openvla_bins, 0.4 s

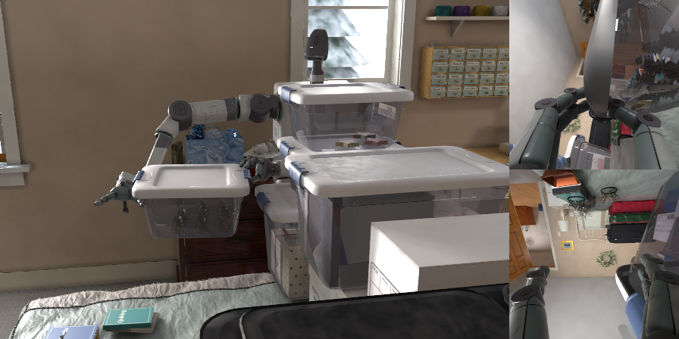R -459 113 1822, 14 26 -96, 99 -3 14, 126, tips 0 -75 146, 12 74 147, -12 74 147. L -38 0 1990, -65 1 -76, -12 99 12, 12, tips 0 17 143, 12 -13 146, -12 -13 146. Camera 911, -1 -96 -26

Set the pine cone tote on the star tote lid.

128 101 120 128 128 128 255 128 128 128 128 128 128 128 128 128 129 101 120 128 128 128 0 128 128 128 128 128 128 128 128 128
